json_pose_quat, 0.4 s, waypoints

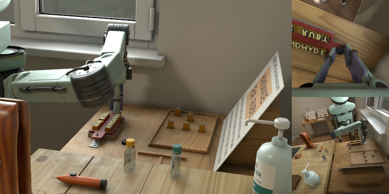R 556 146 45, 0 0 -100, -11 99 0, 24. Base. Camera 635 -1395 585, 1 95 -31, 100 0 4
{"arm": {"position": [0.556, 0.146, 0.045], "rotation": [0.002, 0.055, -0.998, -0.002], "gripper": 0.024}, "base": [0.000, 0.000, 0.000]}

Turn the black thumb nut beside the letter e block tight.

{"arm": {"rotation": [0.001, -0.105, -0.994, -0.001], "gripper": 0.020}}
